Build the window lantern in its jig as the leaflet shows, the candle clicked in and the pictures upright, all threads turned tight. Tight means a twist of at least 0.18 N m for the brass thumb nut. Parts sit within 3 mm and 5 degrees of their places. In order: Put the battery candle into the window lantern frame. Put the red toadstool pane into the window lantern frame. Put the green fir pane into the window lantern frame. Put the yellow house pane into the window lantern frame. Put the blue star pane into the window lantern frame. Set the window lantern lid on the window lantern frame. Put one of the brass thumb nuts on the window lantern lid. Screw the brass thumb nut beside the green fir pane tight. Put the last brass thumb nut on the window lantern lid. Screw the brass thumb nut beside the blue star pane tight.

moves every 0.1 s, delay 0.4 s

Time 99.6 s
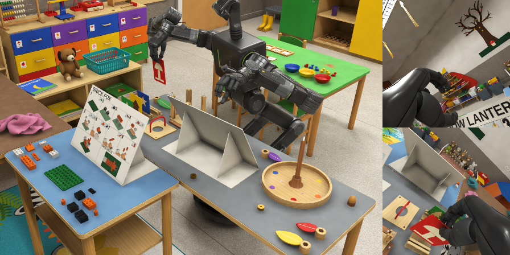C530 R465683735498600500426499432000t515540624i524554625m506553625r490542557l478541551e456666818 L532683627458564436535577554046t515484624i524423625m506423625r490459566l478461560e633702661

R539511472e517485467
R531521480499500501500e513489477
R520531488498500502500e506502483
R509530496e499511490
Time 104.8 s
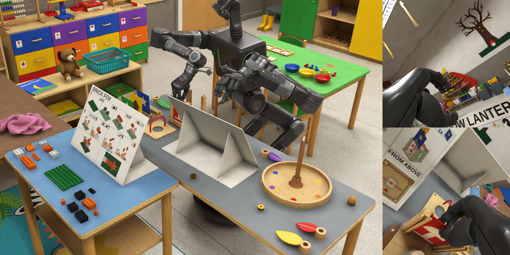C530 R490732715490600502429494430000t515540624i524553625m505553625r490543556l478542551e461677792 L532683627458564436535577554046t515484624i524423625m506423625r490459566l478461560e633702661

Rt500503499i500499499m500499499
Rt500499500i500501500m500501500
Ri500502500m500501500
Rt500498500i500502500m500502500
R500498501t500498500i500503500m500503500
R500494502t500494500i500507500m500506500r500499501l500499501
R500489502t500494500i500507500m500507500r500500503
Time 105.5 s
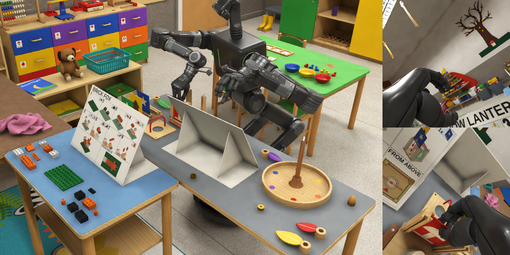C530 R490732715490600502429494430001t515538624i524555625m506554625r490543556l478542551e461677792 L532683627458564436535577554046t515484624i524423625m506423625r490459566l478461560e633702661

R501483501m500506500r500499505l501498505
R501478501i499503500r500497505l501499504
R501480501m501502501r500498505l501498504
R500486501r500499504l500500504
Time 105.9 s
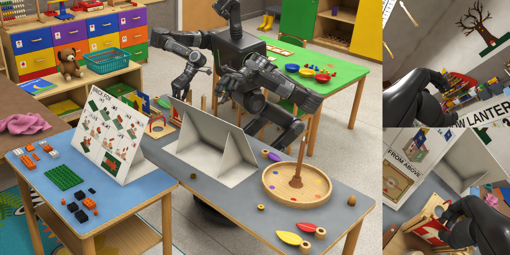C530 R490730716490600502429495430012t515533624i524561625m506560625r490543557l478541552e461676793 L532683627458564436535577554046t515484624i524423625m506423625r490459566l478461560e633702661

R500492501l500500504
Rr500500502l500500502
Rr500500502
hold
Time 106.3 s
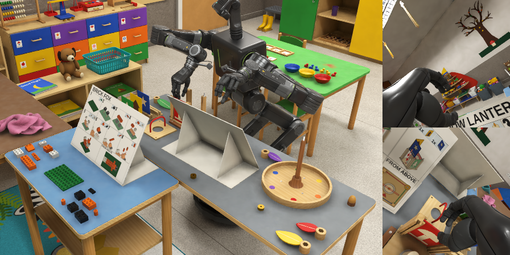C530 R490723715490600502429495430018t515531624i523563625m506563626r490540563l479539557e461673793 L532683627458564436535577554046t515484624i524423625m506423625r490459566l478461560e633702661

R499499501
R495496502
R489492502t500499500
R479485502499501499500
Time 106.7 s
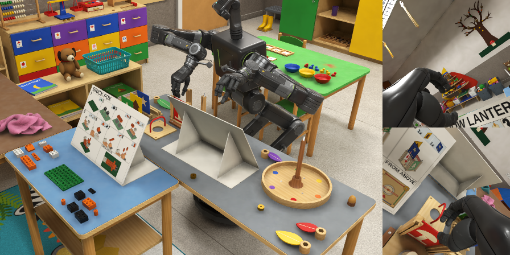C530 R490722715490600502429494430018t515531624i523564625m507564626r490540566l478539559e461672793 L532683627458564436535577554046t515484624i524423625m506423625r490459566l478461560e633702661

R468480503i500501500m500501500e494493520
R459479503499500499500t500499500e493494524
R453481503499500499500e492498526
R450489504499501498500l501500501e492506523
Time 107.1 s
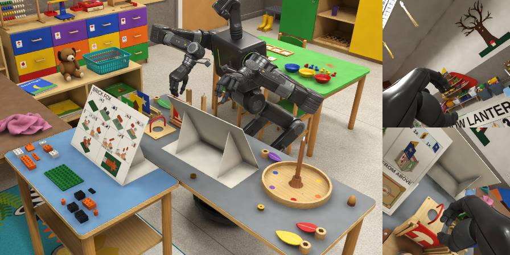C530 R485719716491600502428495431018t515530624i523564625m507564626r490540566l478539559e460672797 L532683627458564436535577554046t515484624i524423625m506423625r490459566l478461560e633702661

R449499504t500499500i500501500m500501500e492510522
R447507503498500499500e493513519
R446511503498500499500e494514516
R446513504498501499500e495515512
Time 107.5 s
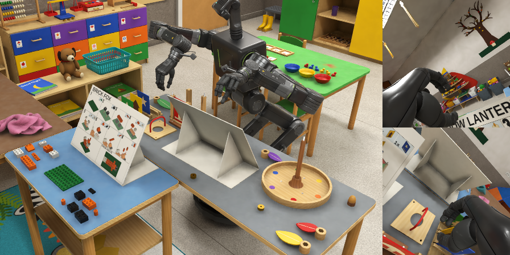C530 R466712717493600501428495431020t515529624i523564625m507565626r490540566l479539559e457671807 L532683627458564436535577554046t515484624i524423625m506423625r490459566l478461560e633702661

R448513504499501499500t501499500i500501500m500501500e496514508
R453511504499501499500e497513505
R459509503499500499500e498511502
R472506502e500505500
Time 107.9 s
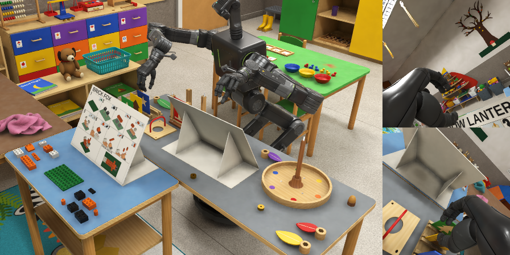C530 R444717718495600499427496432022t514528624i523565625m507565626r490540566l479539560e454677814 L532683627458564436535577554046t515484624i524423625m506423625r490459566l478461560e633702661

R484504502499500500500e500504499
R493500501
hold
hold
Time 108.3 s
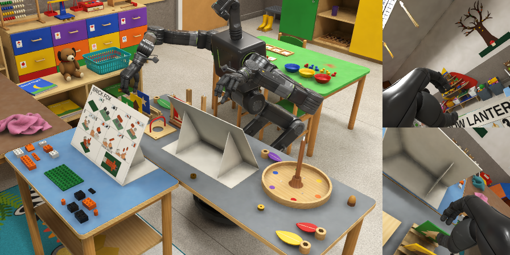C530 R426722719497600498427497432024t515527624i523566625m507566626r490540566l479539560e454681815 L532683627458564436535577554046t515484624i524423625m506423625r490459566l478461560e633702661

hold
R501503502
R501508502t500501500m500499500
R501515502i500499500
R501518501t500503500i500497500m500497500
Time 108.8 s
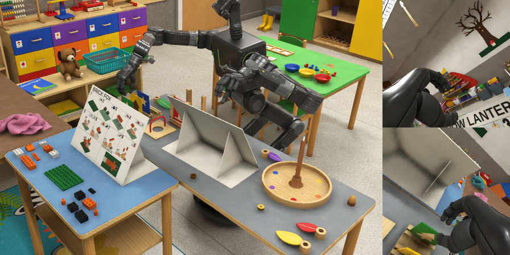C530 R424722719497600498427496432024t515527624i523566625m507566626r490540566l479539560e454682815 L532683627458564436535577554046t515484624i524423625m506423625r490459566l478461560e633702661

R500517501t500503499i500499500m500498499r500500499l500500499
R500514501t500508498i500497499m500496498r500500497l500500498
R500510501t499500500i500499500m500499500r500499500l500501500
R500506501t500503500i500498500m500498500r500499500l500501500
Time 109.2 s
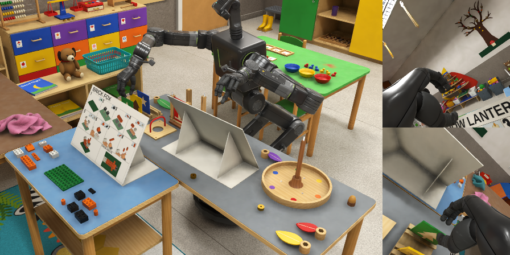C530 R425727719497600498427496432022t515528624i523566625m507565626r490540566l479539560e453685816 L532683627458564436535577554046t515484624i524423625m506423625r490459566l478461560e633702661

Rt500505499i500497499m499497499r500500498l500501498
Rt500500501i500499500m500499500r500501501l500500501
Rt500501500i500499500m500499500r500501501l500499501
Rt500496501i500501501m500502501r500500502
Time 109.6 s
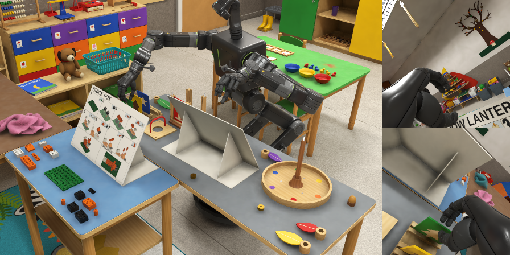C530 R424732719497600498427496432015t515533624i523563625m507562625r490540565l479539559e453688816 L532683627458564436535577554046t515484624i524423625m506423625r490459566l478461560e633702661

R501499502t500501500i500499500m500499500
Rt500503500i500496500m500496500
R500500501t500504500m500496500
R500500501t500504500i500496500m500496500
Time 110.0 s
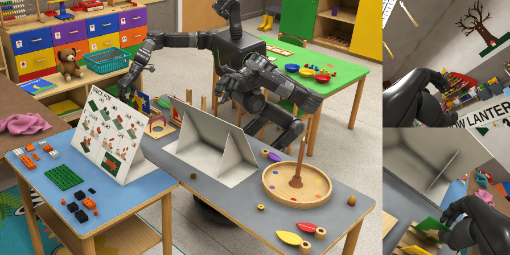C530 R424733719497600498427496432012t515534624i523562625m506561625r490540566l478539560e453688816 L532683627458564436535577554046t515484624i524423625m506423625r490459566l478461560e633702661

Rt500503500i500496500m500496500
Rt500503500i500496500m500496500
Rt500503500i500496500m500496500
Rt500499500i500495500m500501500
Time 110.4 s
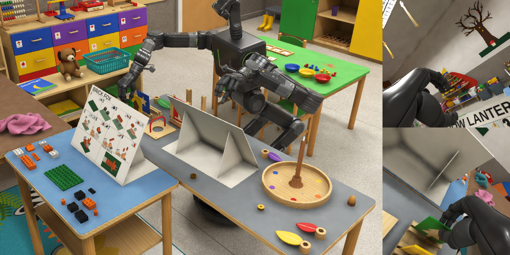C530 R424733719497600498427496432005t515537624i523558625m506557625r490540566l478539560e453688816 L532683627458564436535577554046t515484624i524423625m506423625r490459566l478461560e633702661

R500498501t500503499i500499499m500499499
R500493501t501508497i499498498m500497498r500500498l501501498
R501485502t501513496i499497498m499495498r500500497
R501472502500497500500t501511496l501500497e501485501
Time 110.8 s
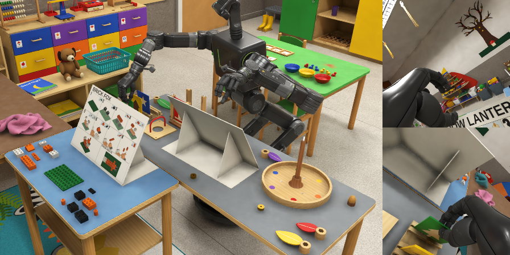C530 R424733719497600498427496432001t515538625i524554626m506554625r490540566l478539560e453688816 L532683627458564436535577554046t515484624i524423625m506423625r490459566l478461560e633702661

R501462502500492500500r500500497l501500497e501481502
R501450501500485500500i499495498m500495498r500500497e502479502
R501445501500481501500r500500497l500500498
R501441502500479501500r500500497l500500498
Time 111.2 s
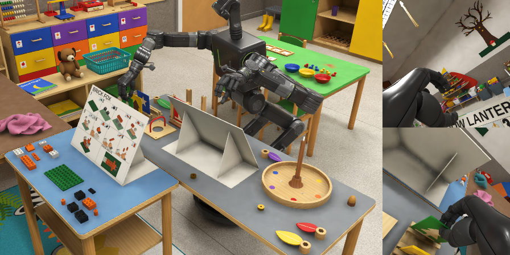C530 R425728719497600498428496431000t515540624i524554625m506554625r490540564l479539557e453685816 L532683627458564436535577554046t515484624i524423625m506423625r490459566l478461560e633702661

R504447503500478501500
R511452504499478501500r500501497l500501498
R520461507499478501500
R532471511500478501500e501491508
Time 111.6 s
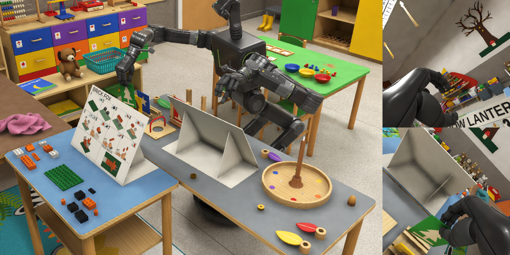C530 R425706719497600497447496415000t515540624i524554625m506554625r491540560l479539554e454676816 L532683627458564436535577554046t515484624i524423625m506423625r490459566l478461560e633702661

R541481514500478501500r499501499l500501499e500494514
R548489516500478501500
R553494517499479501500
R554497518499479500500m500495497r500501499l500501499
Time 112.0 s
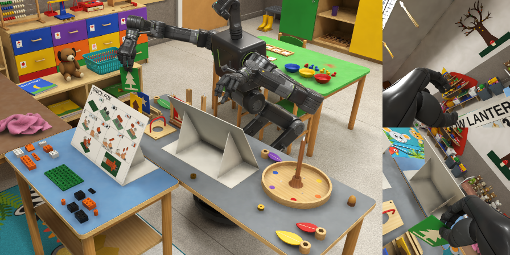C530 R433689721497600495477495403000t515540624i524554625m506554625r491541558l479540552e455672817 L532683627458564436535577554046t515484624i524423625m506423625r490459566l478461560e633702661

R555497518500478500500
R556496518500478500500e499503507
R556497518500479500500e500500505
R555497518500479500500
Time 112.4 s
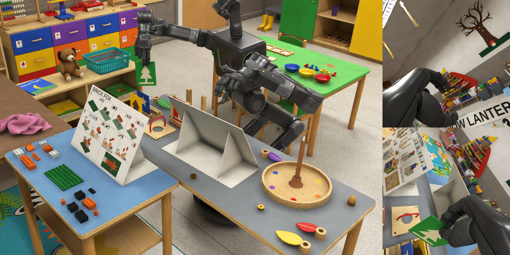C530 R454686727496600493509494401000t515540624i524554625m506554625r490542557l478541552e454673824 L532683627458564436535577554046t515484624i524423625m506423625r490459566l478461560e633702661

R554498517499478500500
R544511514499478500500
R530522510500479500500
R516528505500483499500
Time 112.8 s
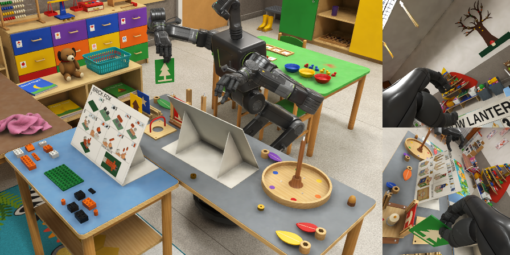C530 R477684734497600492539494408000t515540624i524554625m507554625r490542556l478542551e454674826 L532683627458564436535577554046t515484624i524423625m506423625r490459566l478461560e633702661

R505526502500488499500e497520498
R500517501500493499500e499510499
hold
hold
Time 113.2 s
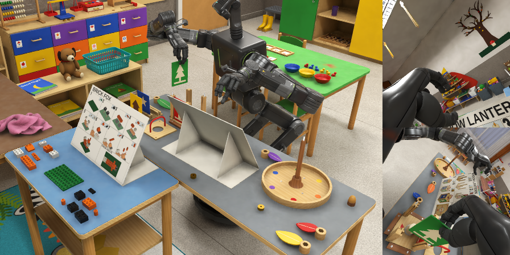C530 R491692738499600491564493424000t515540624i524554625m507554625r490542556l478542551e453681824 L532683627458564436535577554046t515484624i524423625m506423625r490459566l478461560e633702661

R501499502
hold
R500500502499500501500
R501501503498500501500
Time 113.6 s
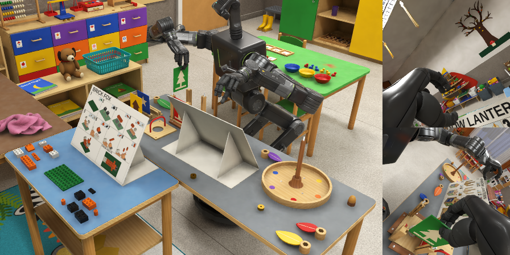C530 R491696738501600491569493428000t515540624i524554625m507554625r490542556l478542551e453684824 L532683627458564436535577554046t515484624i524423625m506423625r490459566l478461560e633702661

R502503504497500502500
R503504505497500502500
R503503504497500502500
R502502503
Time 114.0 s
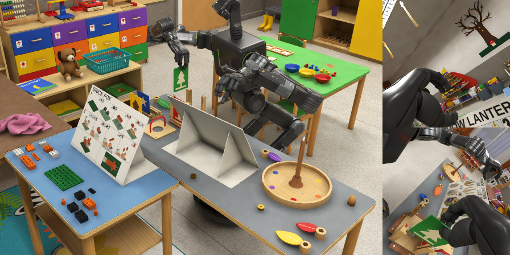C530 R492697738500599489569492428000t515540624i524554625m507554625r490542556l478542551e453684825 L532683627458564436535577554046t515484624i524423625m506423625r490459566l478461560e633702661

R501500502499500501500
hold
hold
R501500501
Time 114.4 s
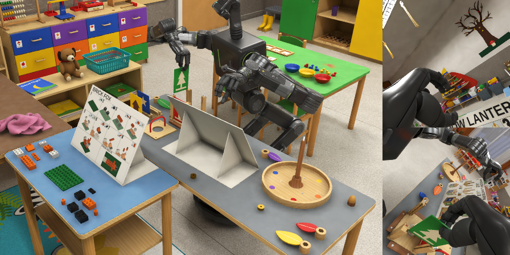C530 R492698739497599486569492428000t515540624i524554625m507554625r490542556l478542551e453685827 L532683627458564436535577554046t515484624i524423625m506423625r490459566l478461560e633702661

R501501501
R501502502
R501503502501500500500
R501504502
R501504502501500499500
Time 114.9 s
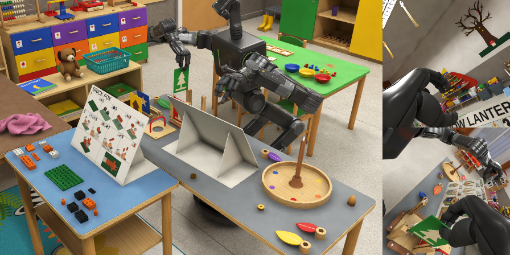C530 R493699739497599486569492428000t515540624i524554625m507554625r490542556l478542551e453685827 L532683627458564436535577554046t515484624i524423625m506423625r490459566l478461560e633702661

R499503501501500499500
R497503499502500498500
R497502498
R498501499501500499500
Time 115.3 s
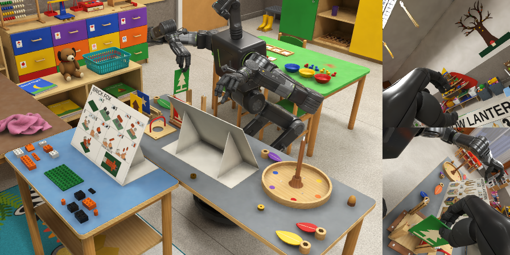C530 R493701739497599487569493428000t515540624i524554625m507554625r490542556l478542551e453686827 L532683627458564436535577554046t515484624i524423625m506423625r490459566l478461560e633702661

hold
hold
hold
R500505501500500499500
